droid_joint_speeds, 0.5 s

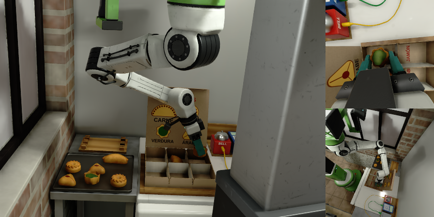R joints -33 75 120 102 -79 -44 30, 658 -220 91, -7 -40 -91, -98 19 -1, 52. Torso joints 601. Base. Camera -514 373 696, 89 -32 -33, -32 -95 7

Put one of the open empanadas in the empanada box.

[0.01, -0.07, 0.04, -0.09, 0.02, 0.03, 0.06, 0.49, 0.000, 0.000, 0.000, 0.000]
